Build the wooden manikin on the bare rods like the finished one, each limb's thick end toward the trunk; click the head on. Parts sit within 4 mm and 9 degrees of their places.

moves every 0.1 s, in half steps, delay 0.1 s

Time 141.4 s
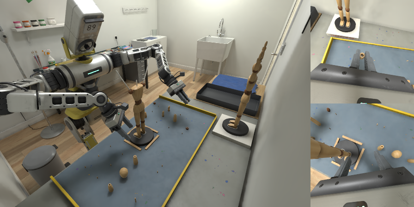C534 R468628379550587500500500400069e382559343 L540618431560561448434500425015e500572530

L412446493502504501500e495472505
L412444493500506502500e494468501
L412444493500506502500
L412446493500506502500
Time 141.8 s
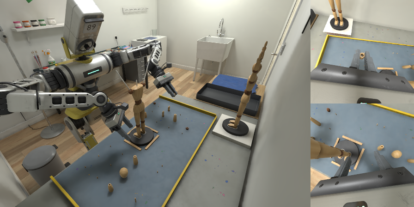C534 R468629379550587500500500400069e382559343 L521605429557561445431500427015e499566531

L411444491
L411442491502506500500
L414442486502506500500e496448466
L417442479500506500500e493442456
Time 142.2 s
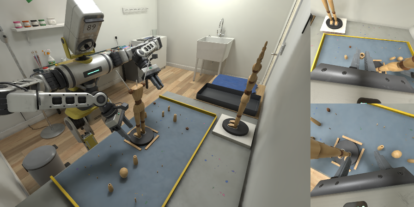C534 R468628379550587500500500400069e382559343 L502592427555561444429500430015e498557525

L419440471500506502500e491442447
L423438463500506502500e487440439
L431438453500506500500e481442433
L437440446500506500500e478446429
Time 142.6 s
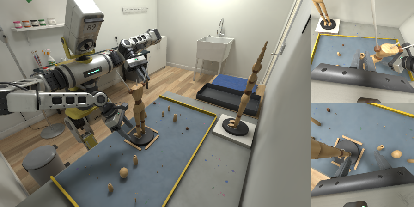C534 R468628379550587500500500400069e382559343 L485578420553561441426500433015e495543512

L450446440500506500500e477456432
L463452441e478466437
L476466452498504500500e483478455
L486478467
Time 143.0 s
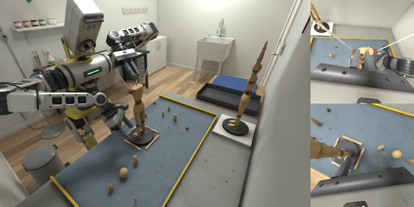C534 R468628378550587500500500400069e382559343 L476568408551562440424500435015e490535499

L494490485
hold
hold
hold
L500500500
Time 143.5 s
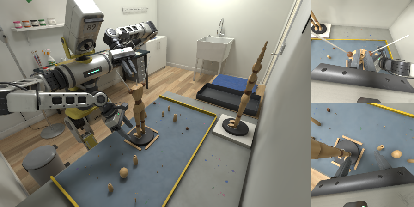C534 R468628379550587500500500400069e382559343 L475567406550561439423499436015e490535497

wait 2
L501500498
L505500495
L506502492502500500500
L506502492
L506500492
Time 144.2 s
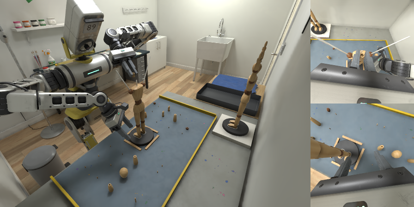C534 R468628379550587500500500400069e382559343 L476567404551562440423500436015e490535496

L506500492
L506502492
L506502492
L506500492500500502500
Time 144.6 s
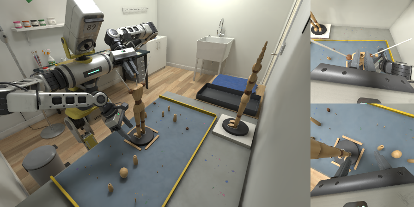C534 R468628379550587500500500400069e382559343 L477567403551562440423500436015e490536495

L506500492
L506500492
L508502492
L506504492
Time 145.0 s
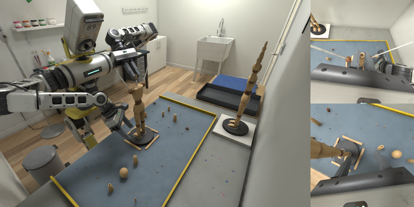C534 R468628379550587500500500400069e382559343 L479567401550562440423500436015e490536494

L503506495
L502508500
L500510500
L500512500
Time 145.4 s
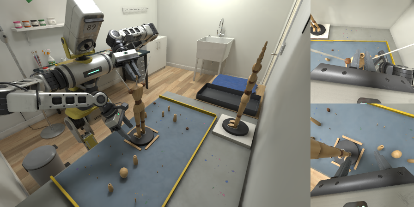C534 R468628379550587500500500400069e382559343 L479569400550562440423500436014e491537494

L500512500
L500508500
hold
hold
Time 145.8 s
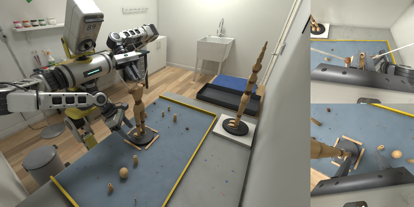C534 R468628379550587500500500400069e382559343 L479571400550562440423500436014e491538494

hold
L500510500502500500508
L500522500
L500524500
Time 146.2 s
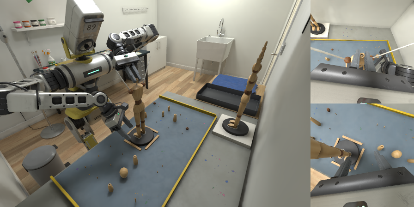C534 R468628379550587500500500400069e382559343 L479573400550563441423500436015e492538493

L500520500
L500512500
L500504500
hold
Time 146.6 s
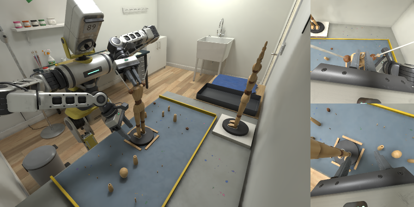C534 R468628379550587500500500400069e382559343 L479576400550563440423500436015e492539493

hold
L500500500500500500510
L500500500500500500508
hold
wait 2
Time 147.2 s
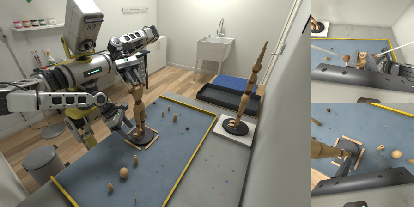C534 R468628379550587500500500400069e382559343 L479576400550563440423500436025e492539493

hold
hold
hold
R499508488500502500497 L492488510
R499520471500504500500 L482476525
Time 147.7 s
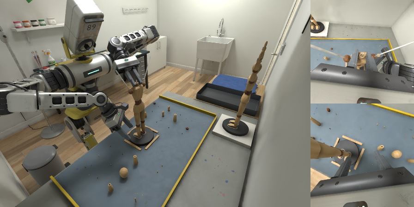C534 R468629378550587500500500400069e381560343 L479576400550563441423500436023e492539493

R497532453500506500497 L475472549e491480539
R494540444500508500500 L478476569e494484559
R495542439500508500497 L491496587
R496538443500508500500 L505520596502502501500
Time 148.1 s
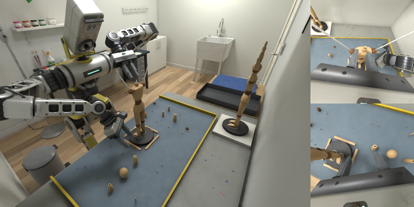C534 R467636368550587497495500400060e378565341 L474570413550562440423500436023e491537505

R498530457500506500497 L515544587510510506500
R497520472500504500500 L519562569517518510500
R498510484500502500497 L526572539522522513500
L533574510524524515500e516552533
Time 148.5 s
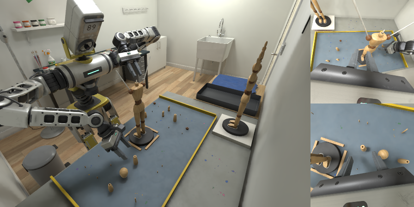C534 R467642359550587496491500400054e376568340 L478581430541570441417501444023e496549523

R500500500500500500497 L546572487524524513500e516544508
L559570471521522511500e518538489
R500500502500500500497 L563562464517518510500
L557550463515516509500
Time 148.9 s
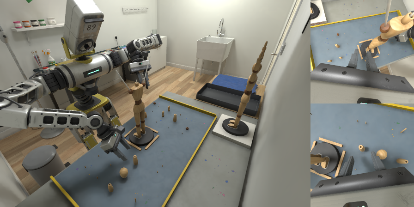C534 R467642359550587496491500400048e376567340 L489597426524582449409501459023e500558521

R500500500500500500497 L542534471510512506500
L528520479505506503500
R500500500500500500497 L514510490502502501500
hold
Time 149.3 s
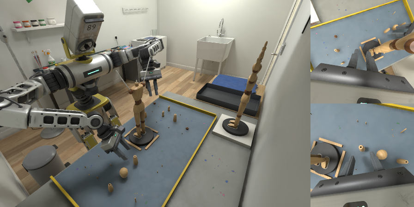C534 R467642359550587495491500400042e376567340 L497603420517587453406499466023e501561517

R500500500500500500497
hold
R500500500500500500497
hold
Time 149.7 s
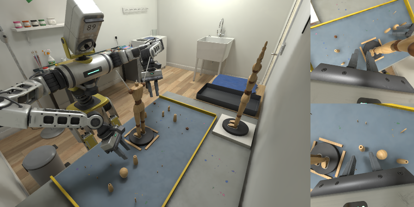C534 R467642359550587495491500400036e376567340 L497604420517587453406499466023e501561517

hold
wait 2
R506512499e513498503
R514524499
R524536498
